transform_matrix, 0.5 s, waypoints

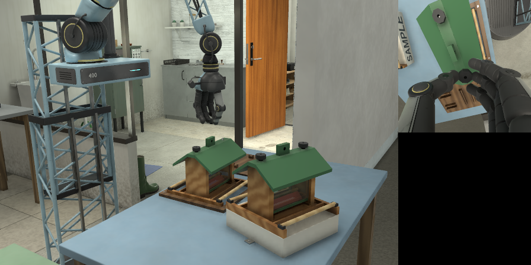R 513 226 274, 0 0 -100, -97 25 0, 23, tips 0 -23 176, 30 15 177, 0 23 179, -30 15 177. Base. Camera 1483 -933 609, -65 72 -25, 75 66 -3
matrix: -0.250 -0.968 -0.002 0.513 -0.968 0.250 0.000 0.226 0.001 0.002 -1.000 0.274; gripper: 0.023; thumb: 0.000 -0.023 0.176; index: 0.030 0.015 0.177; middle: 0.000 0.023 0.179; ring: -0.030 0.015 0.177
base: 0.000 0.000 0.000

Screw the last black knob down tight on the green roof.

matrix: 0.699 -0.715 -0.002 0.526 -0.715 -0.699 0.005 0.274 -0.005 -0.002 -1.000 0.253; gripper: 0.008; thumb: 0.000 -0.017 0.174; middle: 0.000 0.012 0.175
